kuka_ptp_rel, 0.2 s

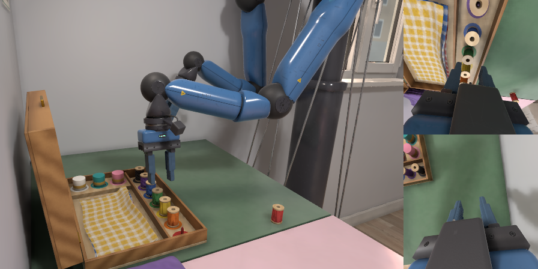R joints -2 -17 135 -1 -90 2, 410 -209 147, 46 0 -89, 0 -100 0, 38. L joints -15 23 79 -10 -105 -78, 557 128 82, 0 17 -98, -100 0 0, 40. Torso joints 706. Base. Camera 814 795 410, -46 -84 -29, -88 47 5

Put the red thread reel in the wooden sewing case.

R: PTP_REL {A1 -0.09, A2 -0.07, A3 0.10, A4 -0.06, A5 0.00, A6 0.07}
L: PTP_REL {A1 0.81, A2 -2.77, A3 4.58, A4 -0.10, A5 -1.61, A6 -1.12}
